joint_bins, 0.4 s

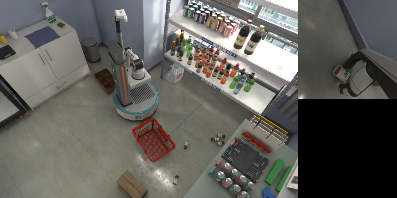R joints -85 96 77 -146 30 152, 152 526 37, 4 -14 -99, 49 87 -11, 75, tips 21 18 177, 33 114 178, 9 115 178, -14 57 94, -30 56 84. Torso joints 202. Base. Camera -620 -1476 2333, 29 51 -81, 88 -48 1

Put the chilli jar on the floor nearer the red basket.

128 135 120 130 127 126 84 128 139 128 128 115 128 128 115 128 128 128 128 128 128 128 128 128 128 128
